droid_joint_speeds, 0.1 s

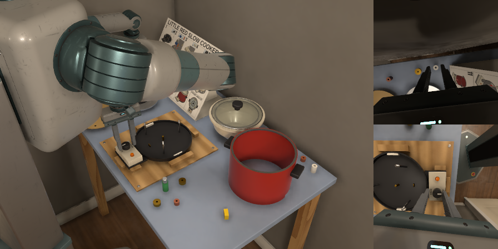R joints 64 1 -113 107 -123 79 52, 346 85 67, 1 -1 -100, -89 45 -2, 42. L joints 55 26 -54 42 48 -77 82, 746 415 62, 4 13 -99, 95 -33 0, 33. Torso joints 884. Base. Camera -306 -674 961, 62 46 -64, 58 -81 -2

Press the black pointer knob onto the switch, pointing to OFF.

[0.00, 0.00, 0.00, 0.00, 0.00, 0.00, 0.00, 0.67, 0.00, 0.00, 0.00, 0.00, 0.00, 0.00, 0.00, 0.74, 0.000, 0.000, 0.000, 0.00]
